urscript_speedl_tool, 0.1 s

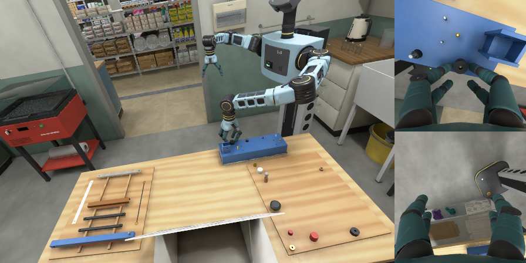R 31 531 1366, 0 100 0, 99 0 -12, 112, tips 19 -66 131, 19 66 131, -19 66 131, -19 -66 131. L 79 687 821, 0 100 0, -94 0 -35, 28, tips 19 22 131, 19 -22 131, -19 -22 131, -19 22 131. Base. Camera 770, -9 60 80, 99 14 0

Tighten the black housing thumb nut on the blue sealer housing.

speedl(in_tool([0.000, 0.000, 0.000, 0.00, 0.00, 0.00]), a=5) # right
rq_move(0) # right
set_thumb([0.000, 0.000, 0.000]) # right
set_index([0.000, 0.000, 0.000]) # right
set_middle([0.000, 0.000, 0.000]) # right
set_ring([0.000, 0.000, 0.000]) # right
speedl(in_tool([0.005, -0.009, -0.006, 0.09, -0.04, 0.34]), a=5) # left
rq_move(209) # left
set_thumb([0.000, -0.009, 0.010]) # left
set_index([0.000, 0.007, 0.010]) # left
set_middle([0.000, -0.003, 0.010]) # left
set_ring([0.000, -0.007, 0.010]) # left
set_base([0.000, 0.000, 0.00])
